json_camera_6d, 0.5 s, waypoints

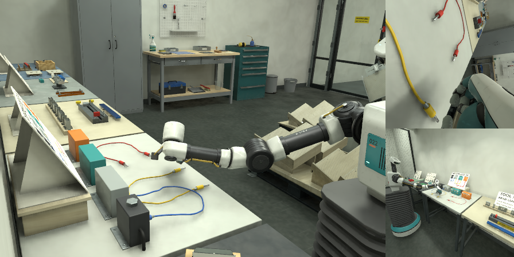R -65 133 1368, 41 68 61, -65 -25 72, 11, tips 17 29 106, 17 66 108, 6 43 74, -10 40 66, -21 39 60. Base. Camera 612, 3 -95 -32
{"arm": {"position": [-0.065, 0.133, 1.368], "rotation": [-0.647, 0.683, -0.339, -0.645, -0.254, 0.720], "gripper": 0.011, "thumb": [0.017, 0.029, 0.106], "index": [0.017, 0.066, 0.108], "middle": [0.006, 0.043, 0.074], "ring": [-0.010, 0.040, 0.066], "little": [-0.021, 0.039, 0.060]}, "base": [0.000, 0.000, 0.000]}

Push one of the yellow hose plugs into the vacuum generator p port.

{"arm": {"position": [-0.064, 0.177, 1.384], "rotation": [-0.656, 0.679, -0.331, -0.635, -0.258, 0.728], "gripper": 0.011, "thumb": [0.017, 0.028, 0.106], "index": [0.017, 0.066, 0.108], "middle": [0.006, 0.044, 0.073], "ring": [-0.010, 0.040, 0.066], "little": [-0.021, 0.039, 0.060]}, "base": [0.000, 0.000, 0.000]}
